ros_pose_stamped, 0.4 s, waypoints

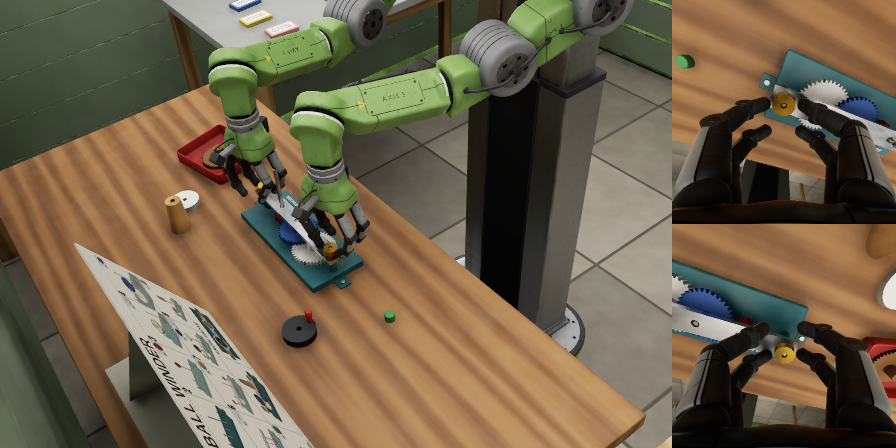R 498 -101 922, 0 0 -100, 35 -94 0, 29, tips 18 -22 147, 18 23 146, -18 23 147, -18 -23 146. L 463 113 921, 0 0 -100, 35 -93 0, 29, tips 18 22 147, 18 -23 146, -18 -23 146, -18 22 146. Base. Camera 903 921 1780, -36 -65 -67, -83 56 -10
right_pose: {position: {x: 0.4982, y: -0.1014, z: 0.9215}, orientation: {x: 0.984, y: 0.178, z: -0.001, w: 0.000}}
right_gripper: {position: 0.0290}
right_thumb: {thumb_x: 0.0182, thumb_y: -0.0224, thumb_z: 0.1467}
right_index: {index_x: 0.0184, index_y: 0.0226, index_z: 0.1462}
right_middle: {middle_x: -0.0184, middle_y: 0.0227, middle_z: 0.1470}
right_ring: {ring_x: -0.0184, ring_y: -0.0230, ring_z: 0.1465}
left_pose: {position: {x: 0.4633, y: 0.1132, z: 0.9208}, orientation: {x: 0.984, y: 0.180, z: -0.003, w: 0.001}}
left_gripper: {position: 0.0292}
left_thumb: {thumb_x: 0.0181, thumb_y: 0.0223, thumb_z: 0.1465}
left_index: {index_x: 0.0184, index_y: -0.0230, index_z: 0.1462}
left_middle: {middle_x: -0.0184, middle_y: -0.0225, middle_z: 0.1462}
left_ring: {ring_x: -0.0184, ring_y: 0.0223, ring_z: 0.1462}
base: {forward: 0.0000, left: 0.0000, turn_left: 0.000}

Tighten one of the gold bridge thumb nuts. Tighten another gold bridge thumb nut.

right_pose: {position: {x: 0.4986, y: -0.1013, z: 0.9218}, orientation: {x: 0.983, y: 0.186, z: -0.001, w: 0.001}}
right_gripper: {position: 0.0156}
right_thumb: {thumb_x: 0.0182, thumb_y: -0.0155, thumb_z: 0.1467}
right_index: {index_x: 0.0184, index_y: 0.0159, index_z: 0.1462}
right_middle: {middle_x: -0.0184, middle_y: 0.0203, middle_z: 0.1466}
right_ring: {ring_x: -0.0184, ring_y: -0.0148, ring_z: 0.1465}
left_pose: {position: {x: 0.4637, y: 0.1131, z: 0.9211}, orientation: {x: 0.982, y: 0.188, z: -0.003, w: 0.001}}
left_gripper: {position: 0.0187}
left_thumb: {thumb_x: 0.0191, thumb_y: 0.0190, thumb_z: 0.1466}
left_index: {index_x: 0.0184, index_y: -0.0163, index_z: 0.1462}
left_middle: {middle_x: -0.0184, middle_y: -0.0159, middle_z: 0.1462}
left_ring: {ring_x: -0.0184, ring_y: 0.0156, ring_z: 0.1462}
base: {forward: -0.0003, left: 0.0004, turn_left: -0.001}
